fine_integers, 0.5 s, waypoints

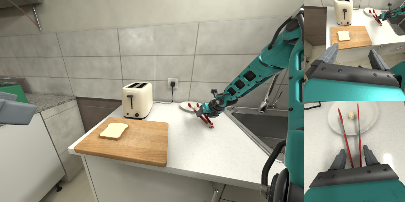R 405 -623 35, 59 -37 -72, -53 -85 0, 54. L 361 51 265, 38 -74 -56, -89 -46 0, 94. Camera 118 -52 327, 78 -52 -35, -56 -83 0
40518,-62291,3504,26238,-7583,10650,5407,36135,5129,26508,20600,-12516,10985,9400

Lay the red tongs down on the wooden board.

40563,-62354,2204,26244,-7674,10574,5408,36126,5137,26514,20598,-12516,10986,9400
